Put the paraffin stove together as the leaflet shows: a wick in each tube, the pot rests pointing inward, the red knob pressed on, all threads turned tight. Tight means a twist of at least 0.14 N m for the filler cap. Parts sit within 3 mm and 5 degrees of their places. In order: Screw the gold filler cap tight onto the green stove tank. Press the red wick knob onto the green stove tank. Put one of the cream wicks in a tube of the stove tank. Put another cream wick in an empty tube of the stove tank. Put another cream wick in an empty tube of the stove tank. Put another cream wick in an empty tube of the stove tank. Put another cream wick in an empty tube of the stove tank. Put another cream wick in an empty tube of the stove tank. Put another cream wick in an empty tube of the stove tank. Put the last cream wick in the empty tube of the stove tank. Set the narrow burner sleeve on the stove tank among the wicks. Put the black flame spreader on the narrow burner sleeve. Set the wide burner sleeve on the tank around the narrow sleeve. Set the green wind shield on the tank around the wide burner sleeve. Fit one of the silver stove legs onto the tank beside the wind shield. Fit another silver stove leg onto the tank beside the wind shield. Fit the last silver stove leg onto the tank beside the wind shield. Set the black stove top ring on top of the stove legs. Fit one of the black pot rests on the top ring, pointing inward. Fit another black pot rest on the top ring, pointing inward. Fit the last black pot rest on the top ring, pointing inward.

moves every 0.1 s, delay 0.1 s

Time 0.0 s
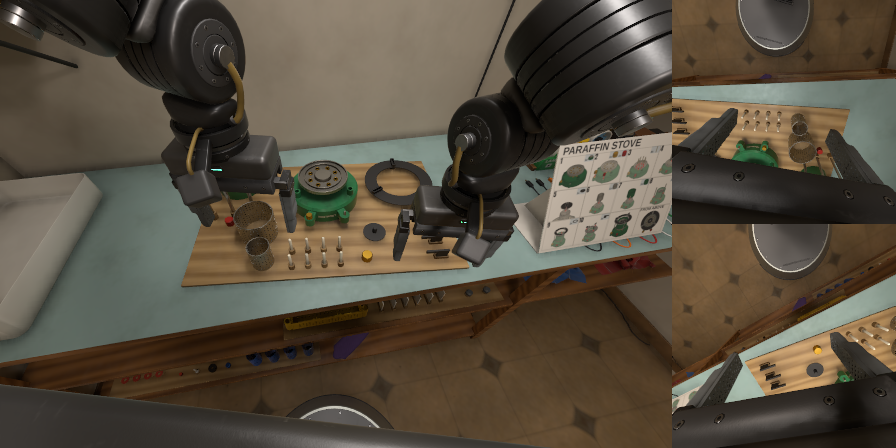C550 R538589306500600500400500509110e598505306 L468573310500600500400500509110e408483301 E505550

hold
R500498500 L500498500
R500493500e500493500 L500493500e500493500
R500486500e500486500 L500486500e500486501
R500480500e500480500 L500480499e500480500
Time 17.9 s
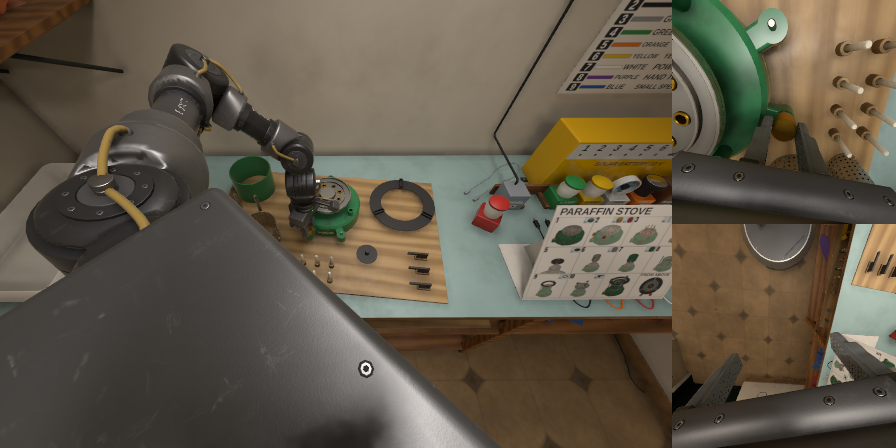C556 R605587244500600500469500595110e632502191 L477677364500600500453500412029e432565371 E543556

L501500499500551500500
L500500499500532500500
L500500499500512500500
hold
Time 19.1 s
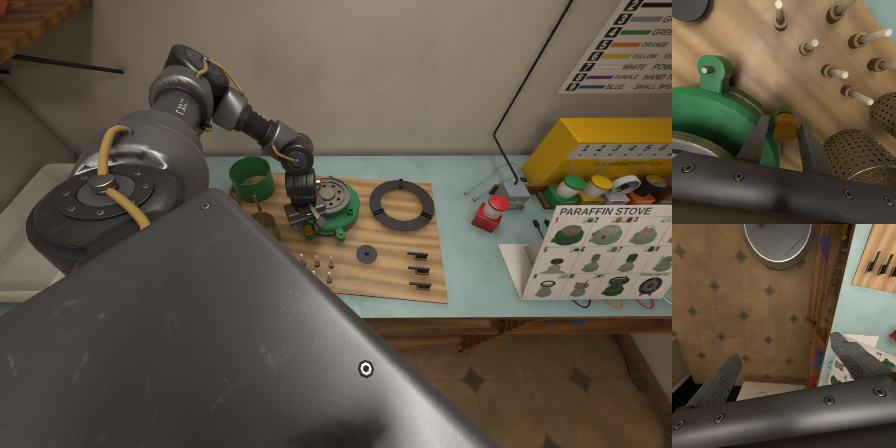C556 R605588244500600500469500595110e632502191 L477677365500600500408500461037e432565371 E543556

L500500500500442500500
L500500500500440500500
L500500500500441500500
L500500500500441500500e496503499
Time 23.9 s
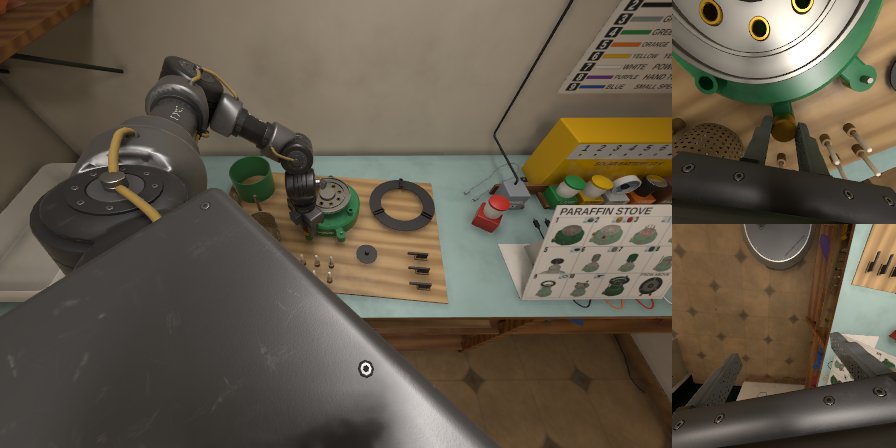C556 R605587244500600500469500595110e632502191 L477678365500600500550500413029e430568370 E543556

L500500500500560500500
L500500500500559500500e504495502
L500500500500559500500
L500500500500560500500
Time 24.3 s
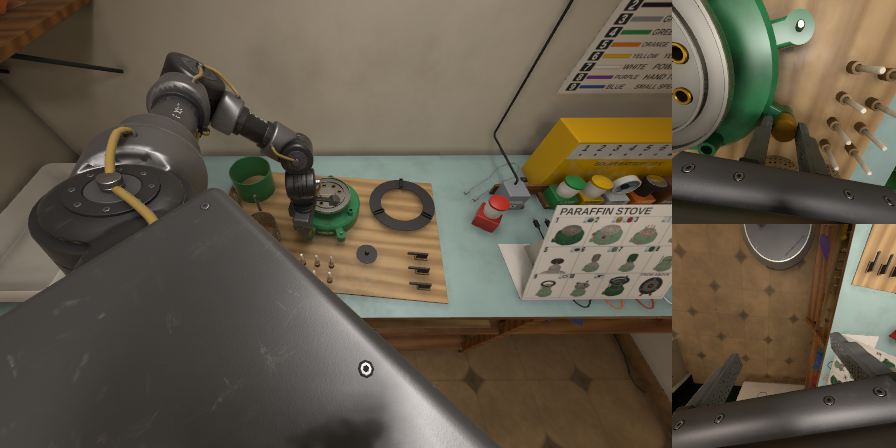C556 R605587244500600500469500595110e632502191 L477678365500600500465500406029e431567371 E543556

L500500500500560500500e505493503
L500500500500555500500
L500500500500535500500
L500500500500514499500
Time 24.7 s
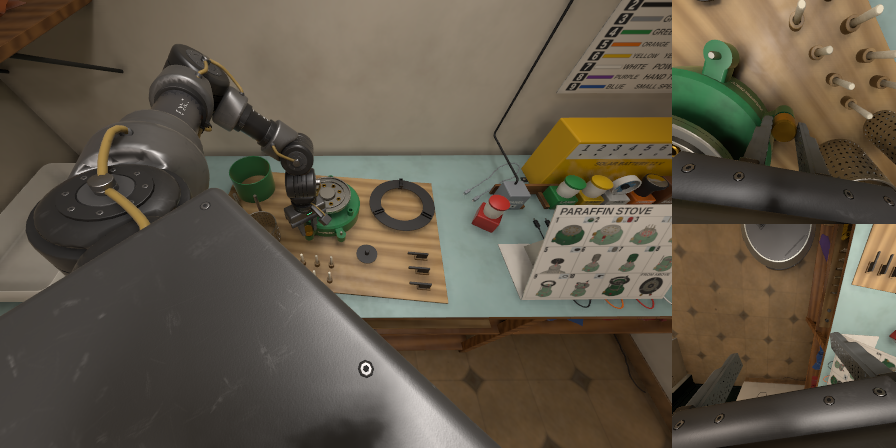C556 R605587244500600500469500595110e632502191 L477677364500600500411500454029e433565371 E543556

hold
hold
L500500500500499500510
L500500500500499500508
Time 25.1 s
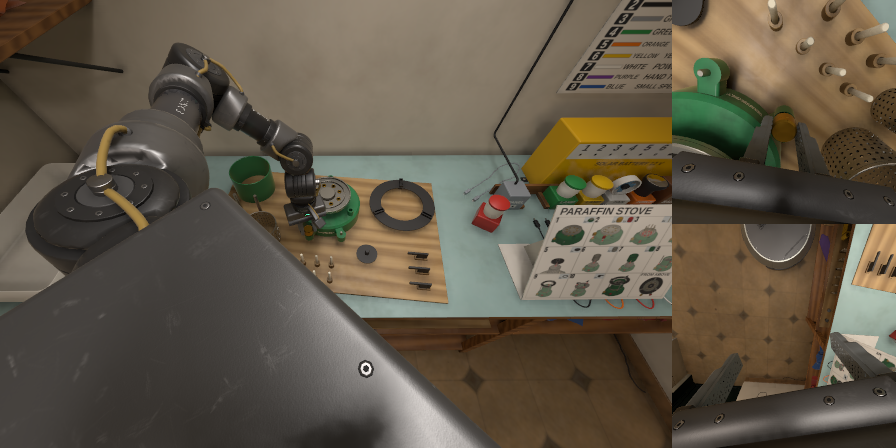C556 R605587244500600500469500595110e632502191 L477678364500600499406500466029e433564371 E543556

hold
hold
L500499500501496500500
L500499500500476500500
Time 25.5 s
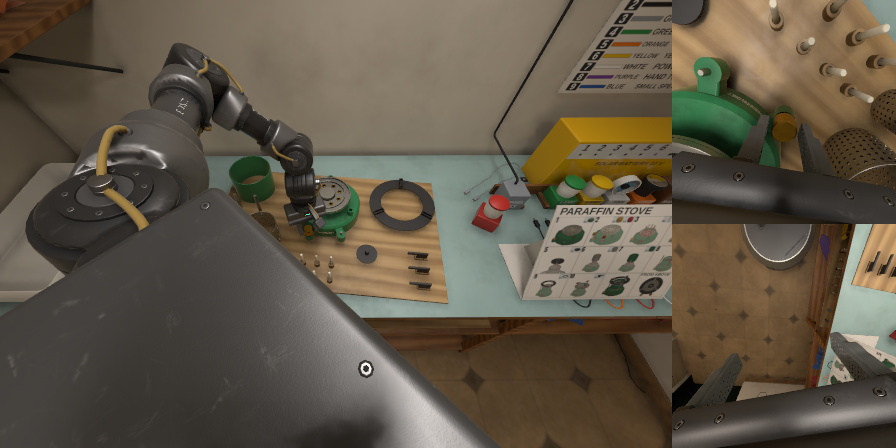C556 R605587244500600500469500595110e632502191 L477677364500600500407500463037e433564371 E543556

L500500500500454500500
L500500500500443500500
L500500500500441500500e498502499
L500500500500441500500
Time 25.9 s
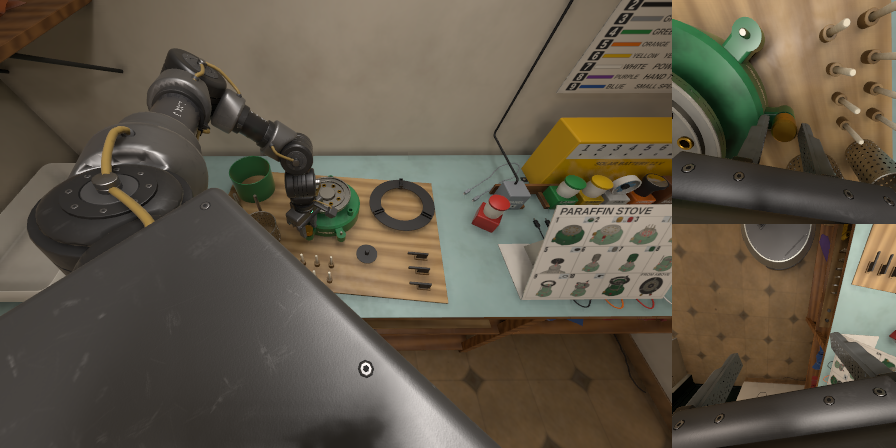C556 R605587244500600500469500595110e632502191 L477678365500600500458500409037e431566371 E543556

L500500499500441500500
L500500499500440500500
L500500500500440500500
L500500500500441500500
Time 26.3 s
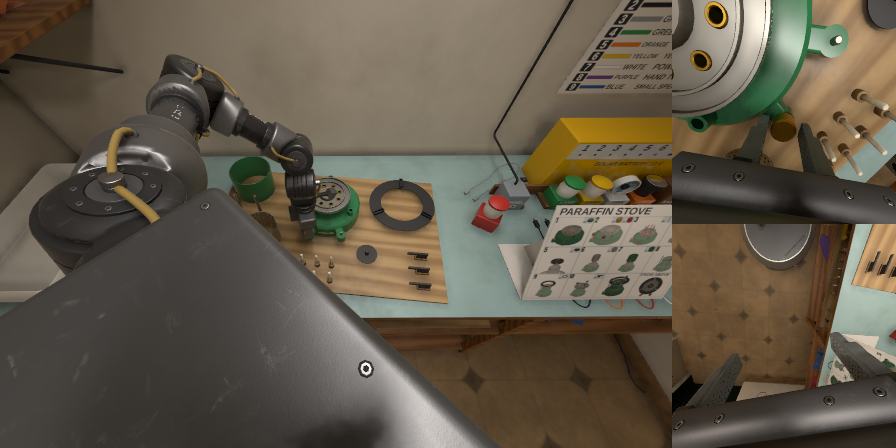C556 R605587244500600500469500595110e632502191 L477678364500600500533500406037e430568370 E543556

L499500500500440500500e498502499
L500500500500441500500
L501500500500441500500
L500500500500441500500
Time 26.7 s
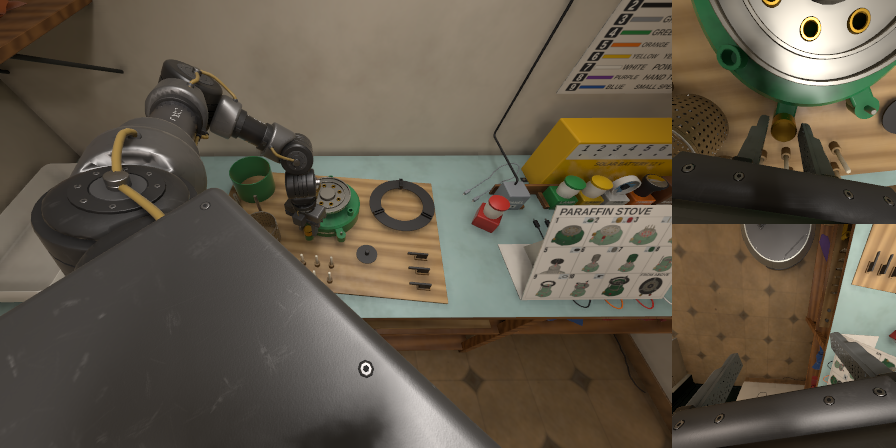C556 R605587244500600500469500595110e632502191 L477678364500600500597500475037e428570369 E543556

L500499500500440500500
L500500500500441500500e498503499
L500500500500441500500
L500500500500441500500
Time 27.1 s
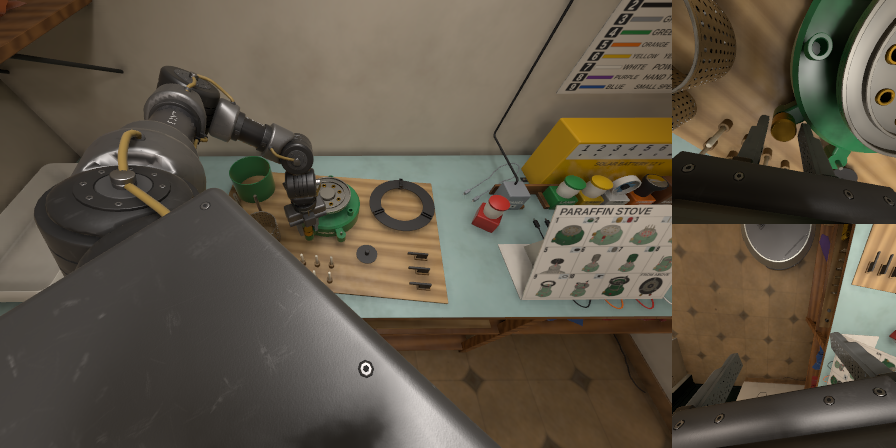C556 R605587244500600500469500595110e632502191 L477678365500600500587500550037e427572368 E543556

L500500499500441500500e497502499
L500500499500440500500
L500500500500440500500
L500500500499440500500
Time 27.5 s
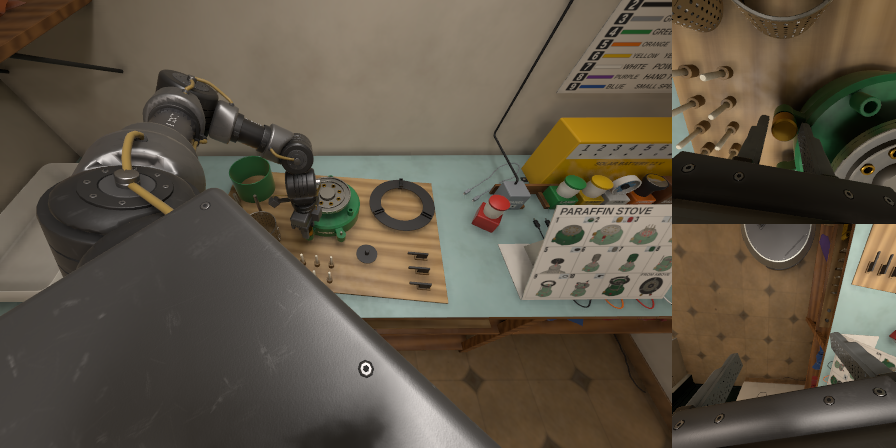C556 R605587244500600500469500595110e632502191 L477677364500600500517500599037e426573368 E543556

L500500500500441499500e498503498
L500500500500440500500
L500500500500440500500
L500500500500440500500
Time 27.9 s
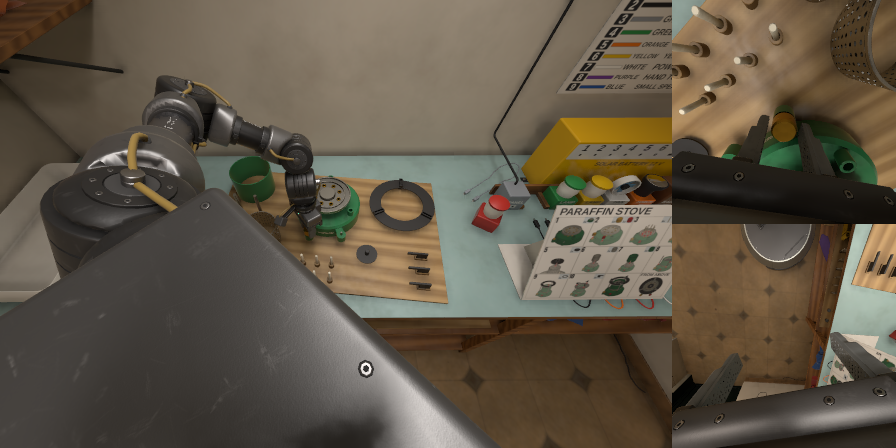C556 R605587244500600500469500595110e632502191 L477678364500600500427500568037e425575367 E543556

L500500500500444500487e498502499
L500500500500465500500
L500499500500487500500
hold
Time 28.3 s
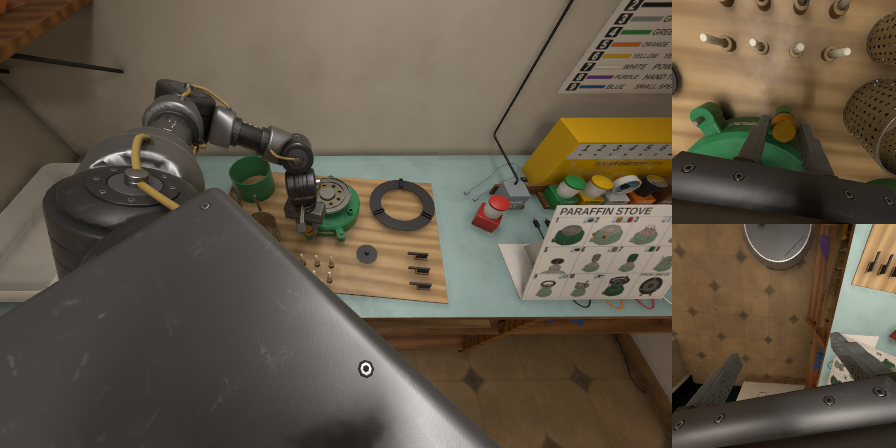C556 R605587244500600500469500595110e632502191 L477678364500600500402500522030e425576366 E543556

hold
hold
L500499500500504500500
L500500500500524500500
L500500500500547500500
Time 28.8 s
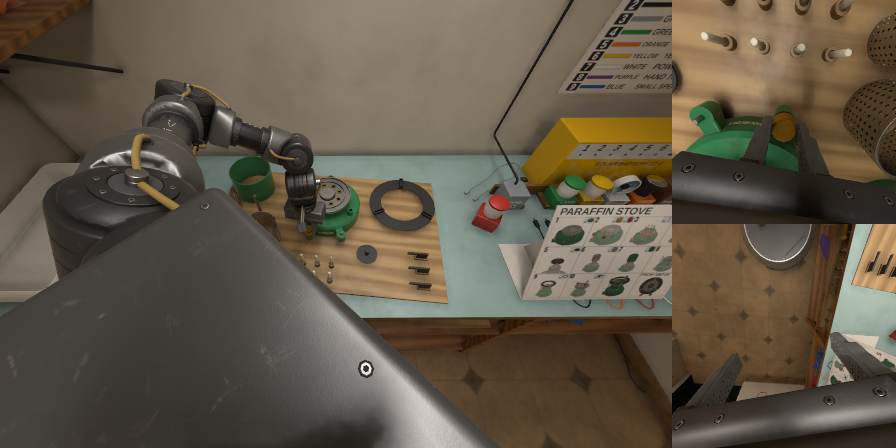C556 R605587244500600500469500595110e632502191 L477678364500600500404500527029e425576366 E543556

L500500500500558500500e502495502
L500500500500559500500
L500500500500560500500
L500500500500560500500
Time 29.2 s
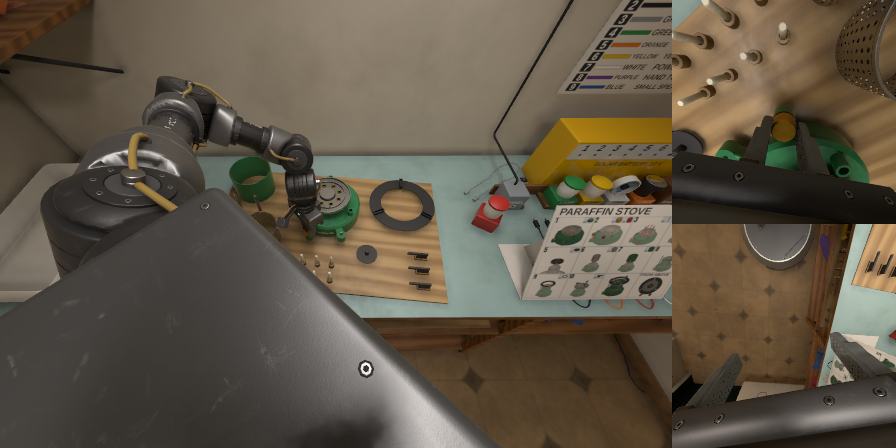C556 R605588244500600500469500595110e632502191 L477678365500600500446500584029e425575367 E543556

L500500500500559500500e503494503
L500500500500559500500
L500500500500560500500
L500500500500559500500
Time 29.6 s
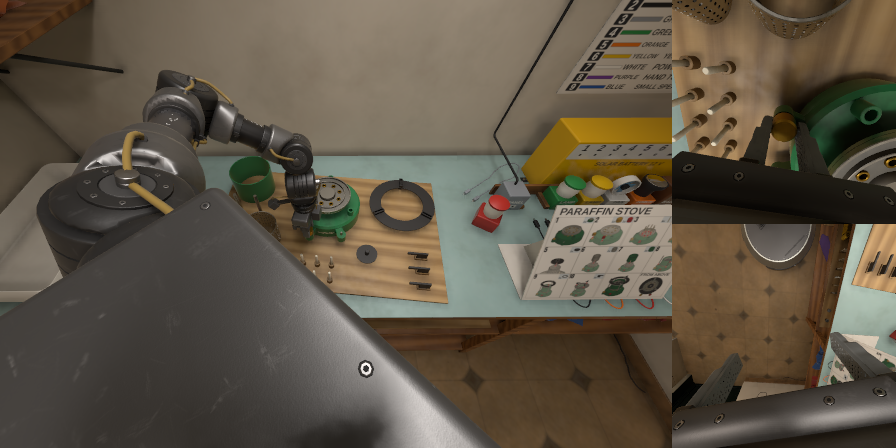C556 R605587244500600500469500595110e632502191 L477678365500600500540500592029e427573368 E543556

L500500500500560500500
L500500500500560500500e504494503
L500500500501560500500
L500500500501559500500
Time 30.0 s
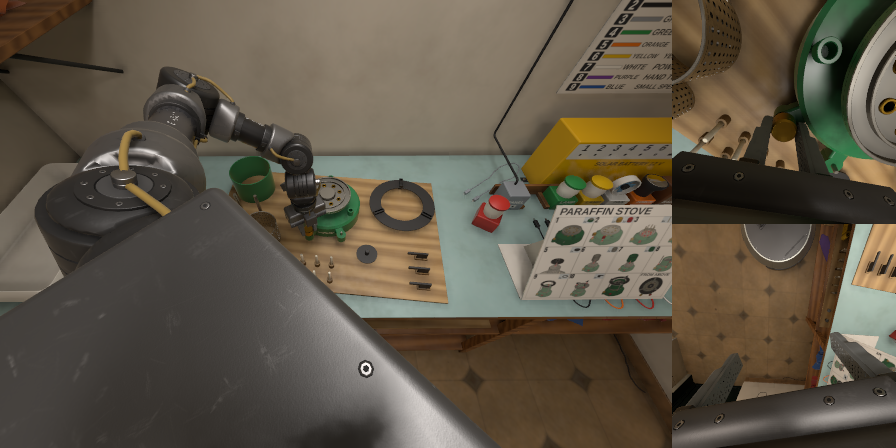C556 R605587244500600500469500595110e632502191 L477678364500600500593500538029e428571369 E543556

L500500500500560500500
L500500500500559500500
L500500500500560500500e503495502
L500500500500560500500
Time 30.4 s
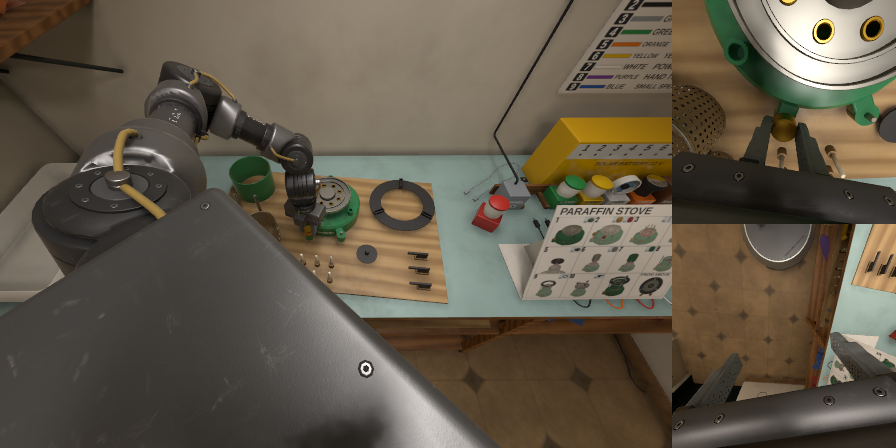C556 R605587244500600500469500595110e632502191 L477678364500600500589500454029e428570369 E543556

L500500500500560500500e505493503
L500500500500560500500
L500500500500559500500
L500500500500560500500
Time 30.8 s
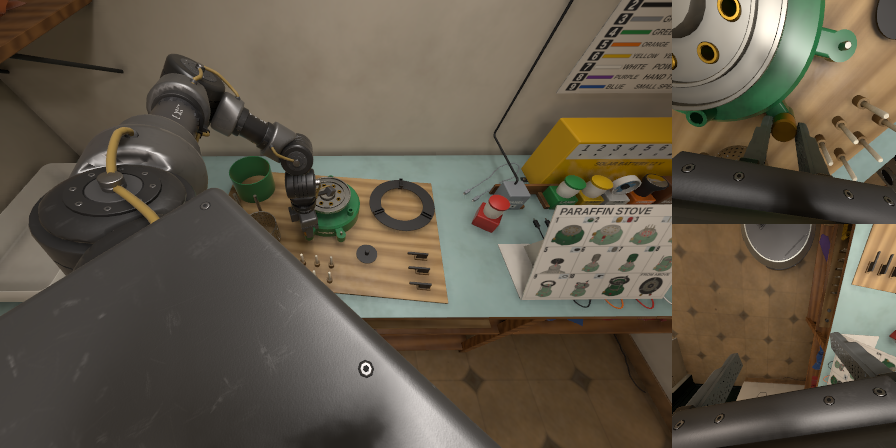C556 R605587244500600500469500595110e632502191 L477678365500600500510500401029e431567370 E543556

L500500500500560500500
L500500500500559500500e504495502
L500500500500559500500
L500500500500556500500e505492503
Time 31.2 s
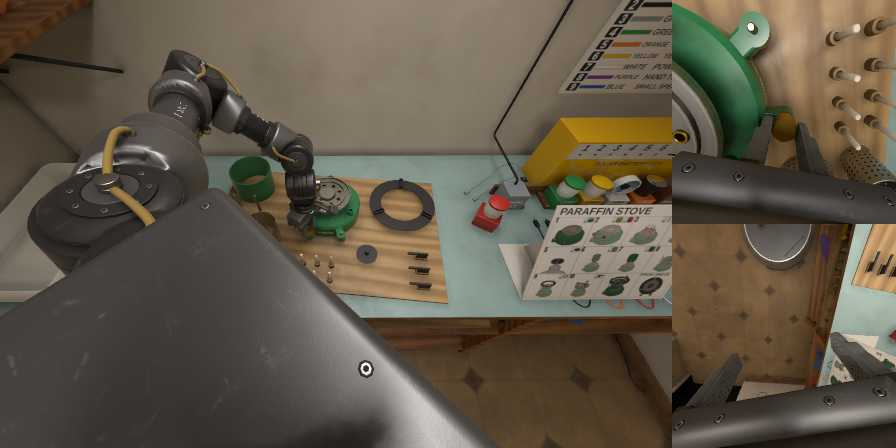C556 R605587244500600500469500595110e632502191 L477678365500600500430500429029e432566371 E543556

L500500500500536499500
hold
hold
hold
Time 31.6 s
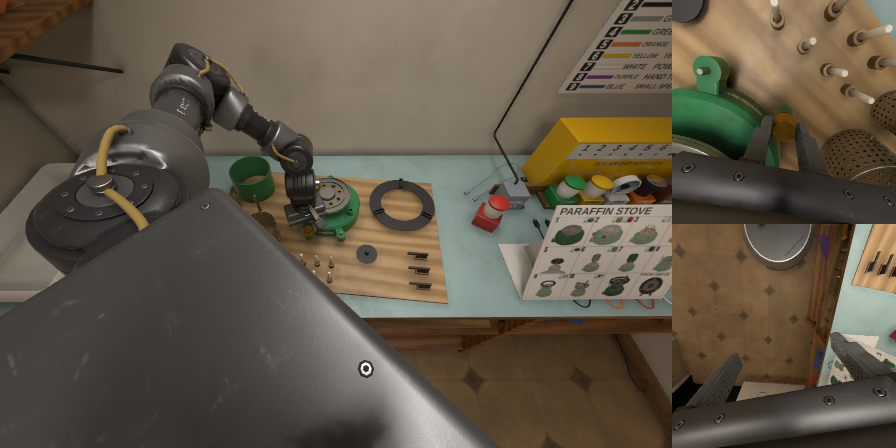C556 R605587244500600500469500595110e632502191 L476678365500600500407500464029e433565371 E543556

L500499500500500500510
L500499500500500500508
hold
L500500499
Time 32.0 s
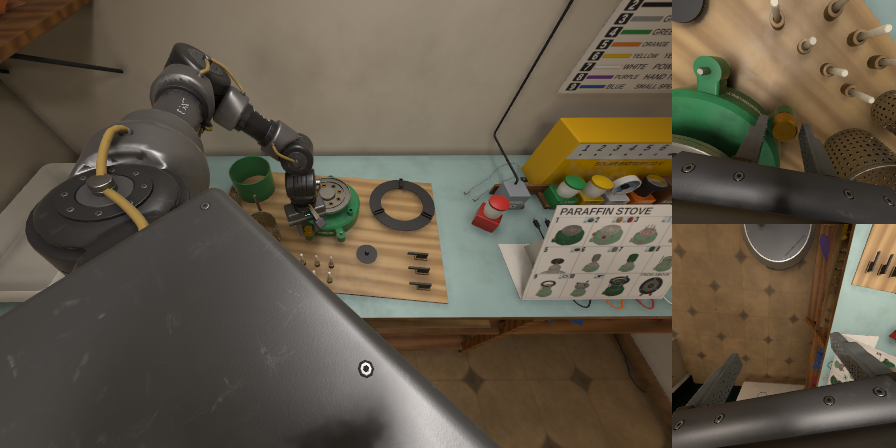C556 R605587244500600500469500595110e632502191 L477678365500600499407500464037e433564371 E543556

L500500499501487500500
L500500500500464500500
L500500500500447500500
L500500500500441500500
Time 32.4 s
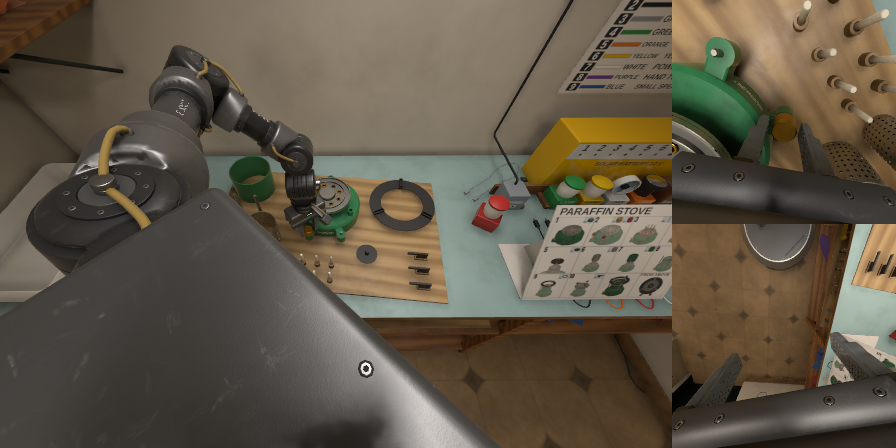C556 R605587244500600500469500595110e632502191 L477678364500600500432500427037e432566371 E543556

L500500500500441500500e497502499
L499500500500441500500
L501500500500440500500
L500500500500440500500
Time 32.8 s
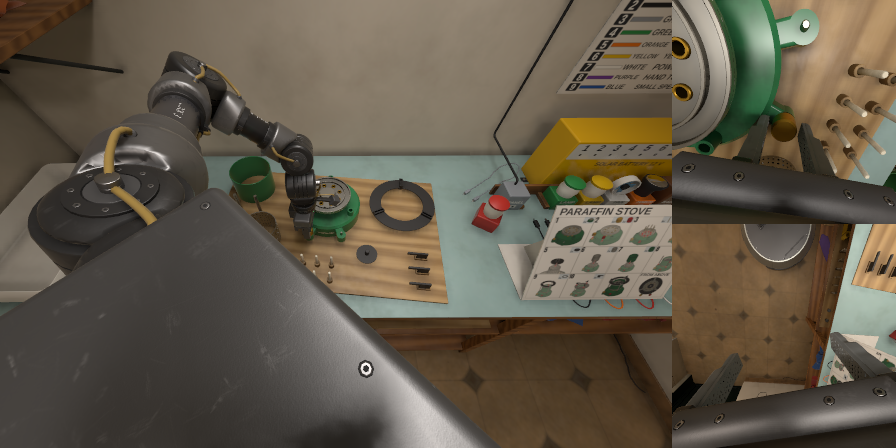C556 R605587244500600500469500595110e632502191 L477678364500600500513500401037e431568370 E543556

L500500500500441500500
L500500500500440500500
L500500500500441500500e498502499
L500500500500441500500
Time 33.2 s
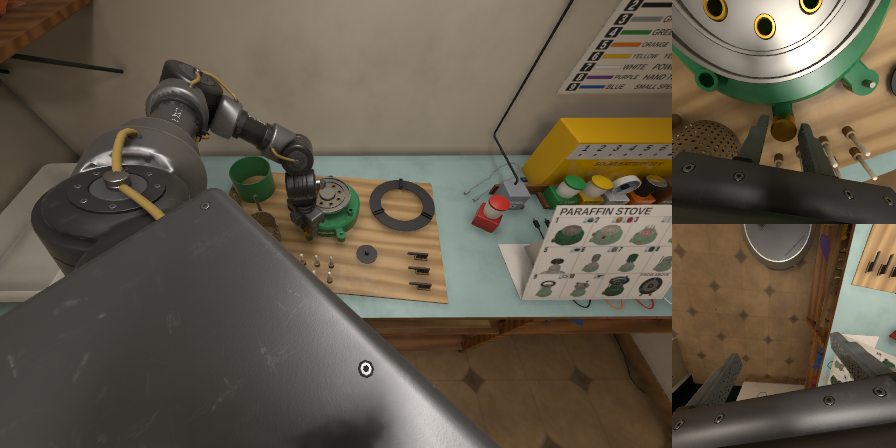C556 R605587244500600500469500595110e632502191 L477678364500600500578500437037e429570369 E543556

L501499500500440500500
L500500500500441500500
L499500500500442500500
L499500500500440500500e498502499
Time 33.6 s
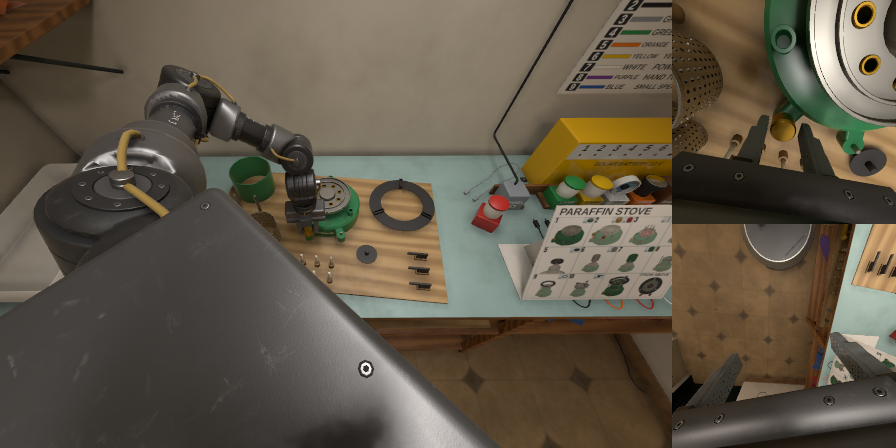C556 R605588244500600500469500595110e632502191 L477678365500600500596500530037e427572368 E543556

L500500500500440500500
L501500500500440500500
L500500499500441500500
L500500500500441500500
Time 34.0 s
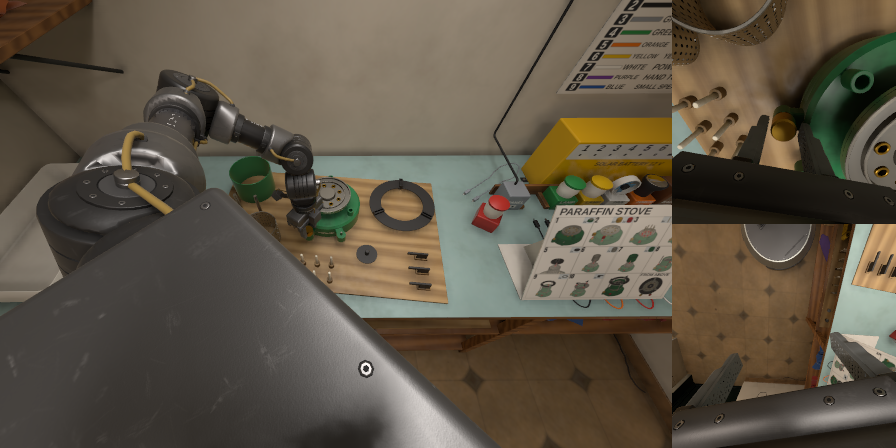C556 R605587244500600500469500595110e632502191 L477678364500600500547500588037e427573368 E543556

L500500500499441500500e499503499
L500500500499440500500
L500500500500441500500
L500500500500440500500e498502499
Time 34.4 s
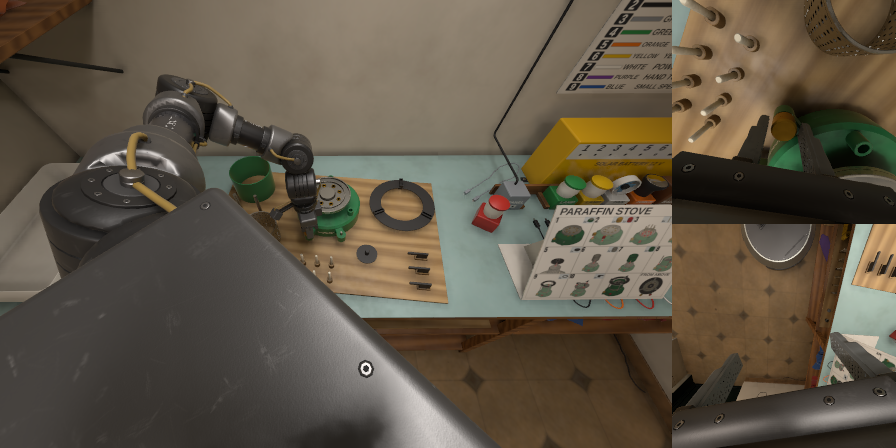C556 R605587244500600500469500595110e632502191 L477678364500600500453500589037e425575367 E543556

L500500500500440500500
L500499499500441500500
L499500499500454500487
L500500500500476500500
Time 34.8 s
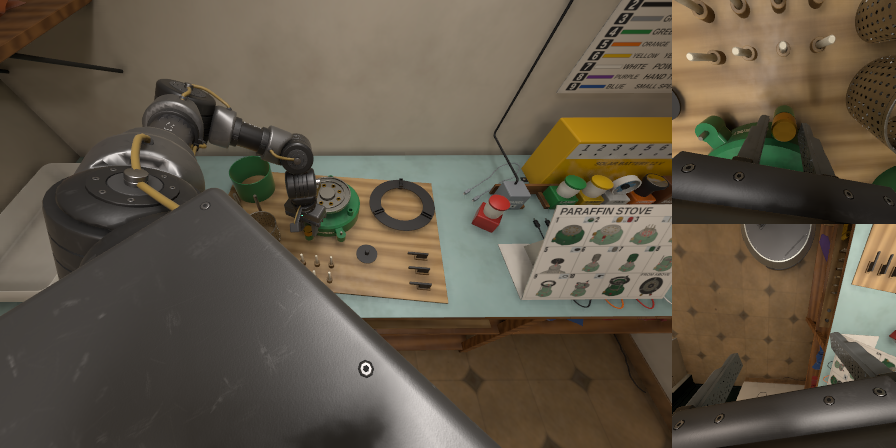C556 R605587244500600500469500595110e632502191 L477678364500600500406500534037e425576366 E543556

hold
hold
hold
hold
L500500500500513500500
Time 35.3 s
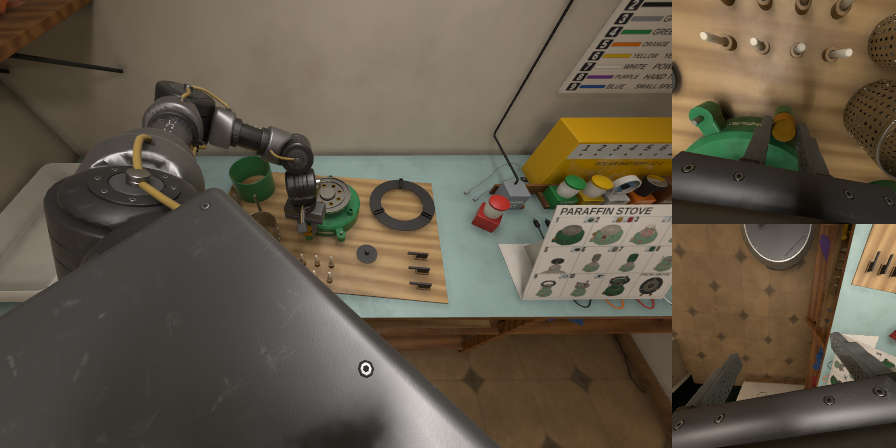C556 R605587244500600500469500595110e632502191 L477678365500600500402500522029e425577366 E543556

L500500500500535500500e502495502
L500500500500552500500
L500500500500557500500
L500500500500558500500
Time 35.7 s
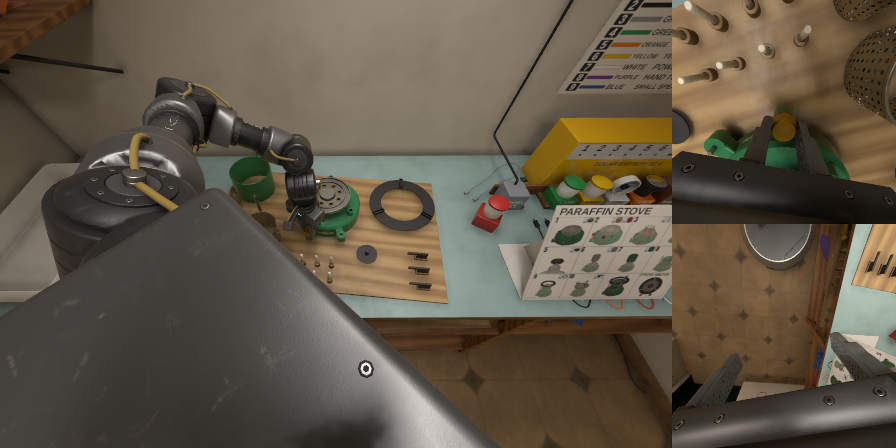C556 R605587244500600500469500595110e632502191 L477678365500600500436500577029e425575367 E543556

L500500500500558500500
L500500500500557500500e504494503
L500500500500558500500
L500500500500558500500
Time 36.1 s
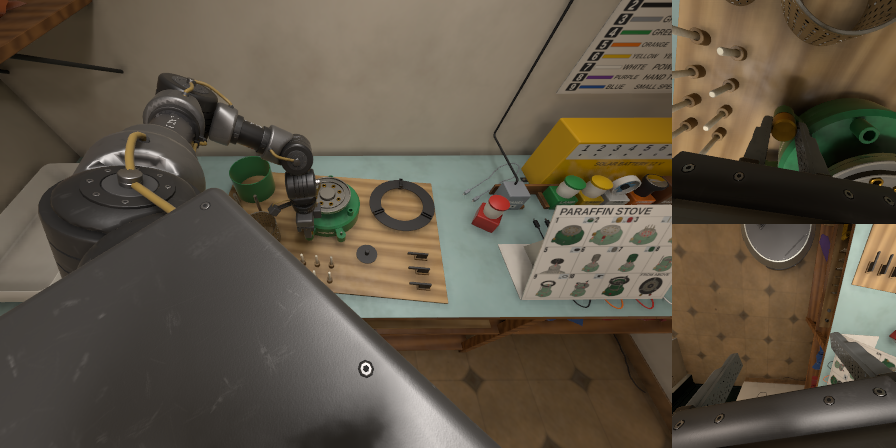C556 R605587244500600500469500595110e632502191 L477678365500600500505500600029e426574367 E543556

L500500500500557500500
L500500500500558500500
L500500500500558500500e503496502
L500500500501558500500
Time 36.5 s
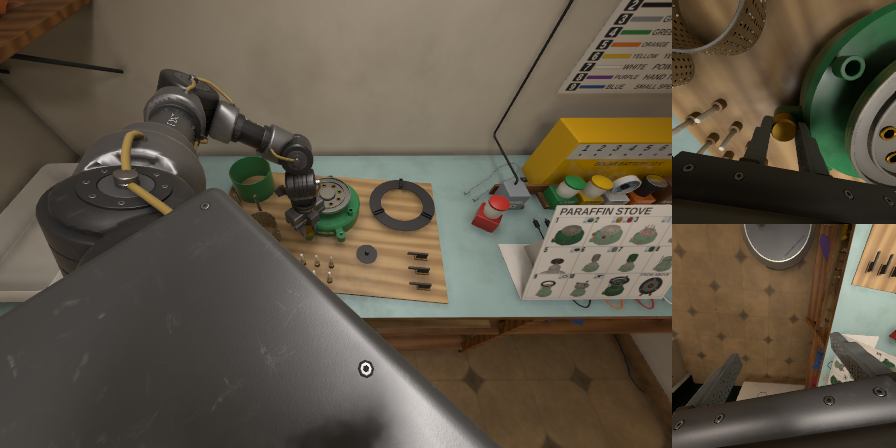C556 R605587244500600500469500595110e632502191 L477678364500600500579500562029e427573368 E543556

L500500500501557500500
L500500500500558500500e504493503
L500500500500558500500
L500500500500558500500
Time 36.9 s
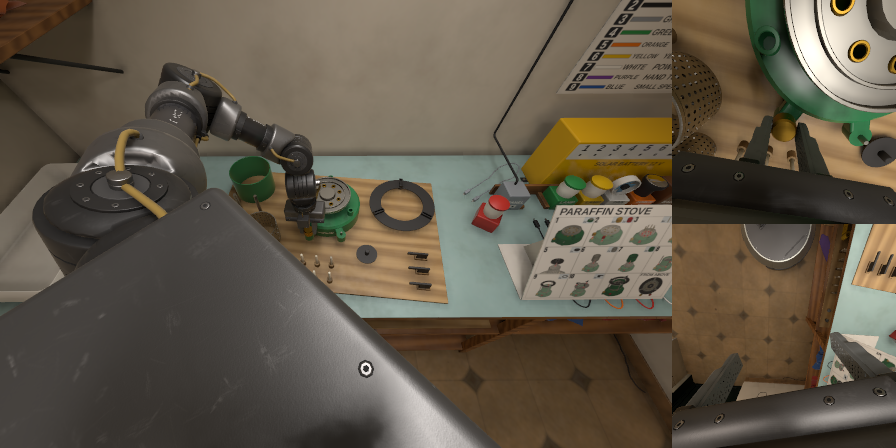C556 R605587244500600500469500595110e632502191 L477678364500600500598500482029e428571369 E543556

L500500500500558500500
L500500500500559500500
L500500500500558500500
L500500500500553500500e504496502
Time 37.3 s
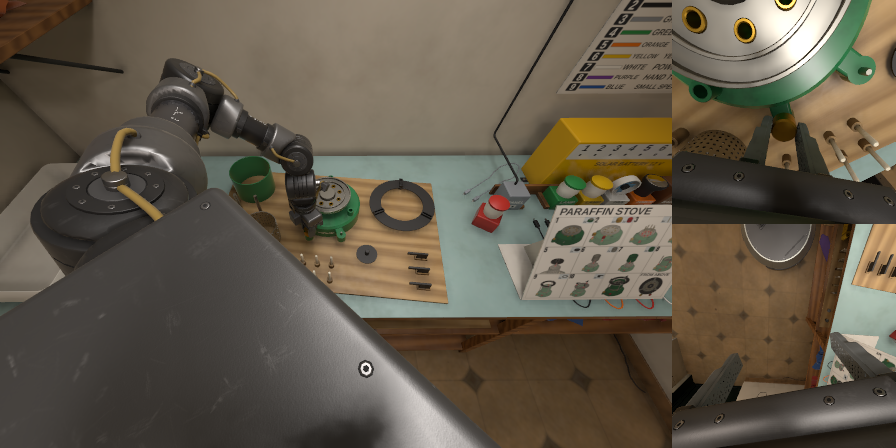C556 R605587244500600500469500595110e632502191 L477678364500600500542500409030e430569370 E543556

L500500500500545500500
L501500500500536500500
L501500500500528500500
L500500500500518500500
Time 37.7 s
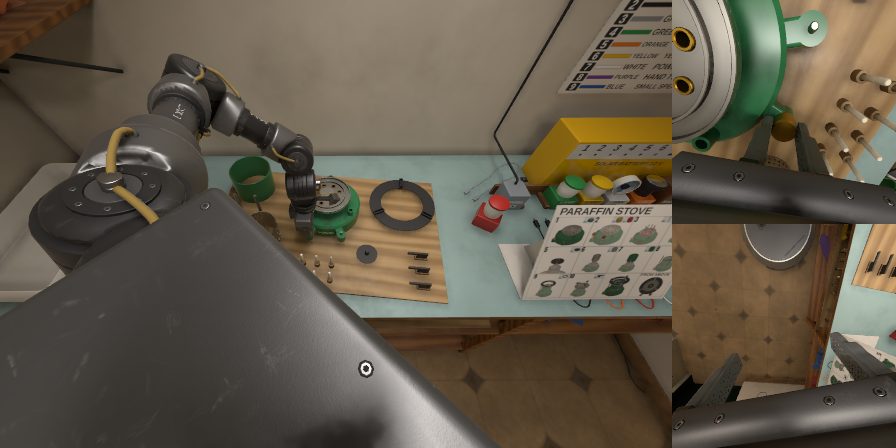C556 R605587244500600500469500595110e632502191 L477678364500600500489500401030e431568370 E543556

L499500500500509500500
hold
L500500500
hold
L500500500500507500500
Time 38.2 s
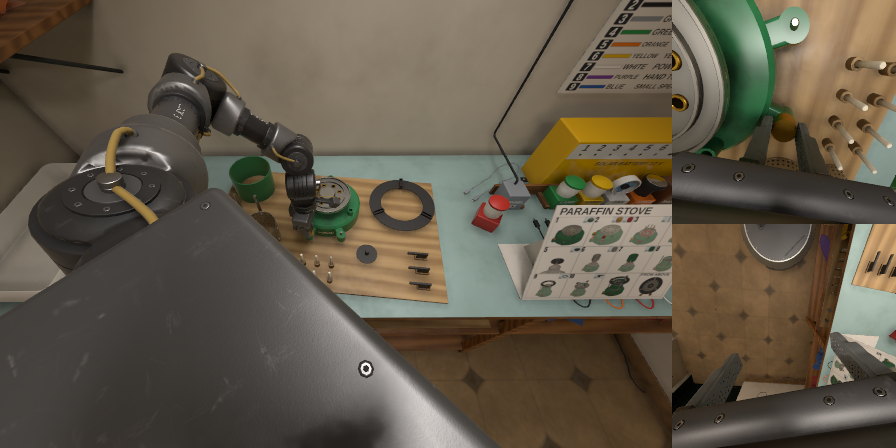C556 R605587244500600500469500595110e632502191 L477678364500600500481500402029e431568370 E543556

L500500500500520500500e503495502
L500500500500526500500
L500500500500525500500
L500500500500517500500
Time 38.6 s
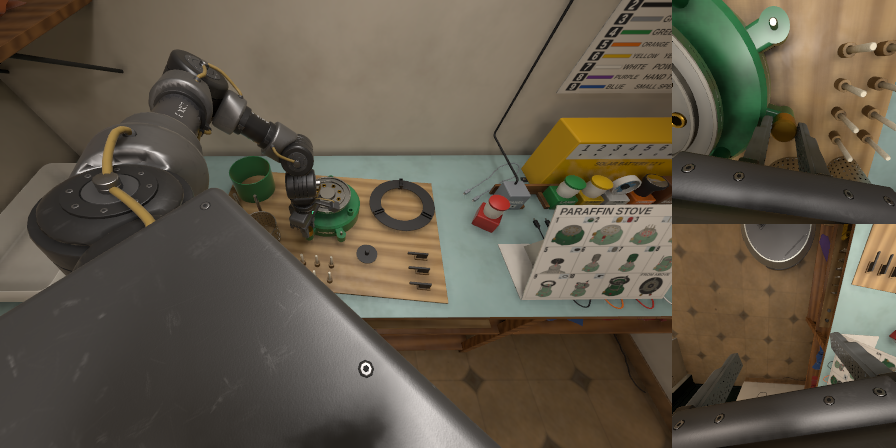C556 R605587244500600500469500595110e632502191 L477678364500600500455500410029e432566371 E543556

L500500500500508500500
hold
hold
L500500500500501500513
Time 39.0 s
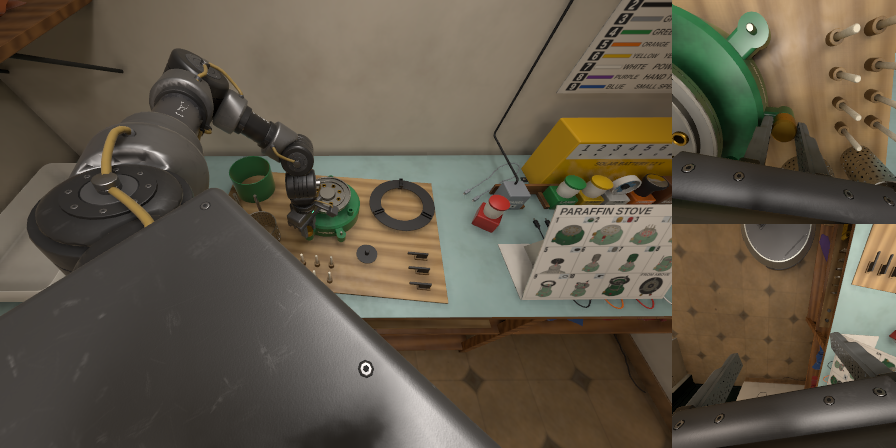C556 R605587244500600500469500595110e632502191 L477678364500600500446500416029e432566371 E543556

hold
hold
hold
L501498501
